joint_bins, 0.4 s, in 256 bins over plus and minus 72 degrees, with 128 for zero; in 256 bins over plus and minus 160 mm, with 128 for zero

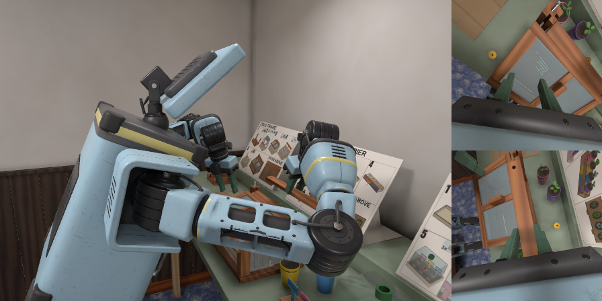R joints 100 38 -52 106 -82 92 -22, 485 -111 257, 2 51 -86, 100 -4 0, 29. L joints 122 38 -85 137 -94 95 127, 374 123 195, 27 -1 -96, 45 -88 13, 46. Torso joints 423. Base. Camera -56 -852 580, 38 90 -22, 92 -39 0

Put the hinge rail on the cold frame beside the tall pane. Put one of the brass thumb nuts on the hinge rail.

135 105 120 115 119 125 137 1 121 146 132 126 141 122 129 108 128 128 128 128
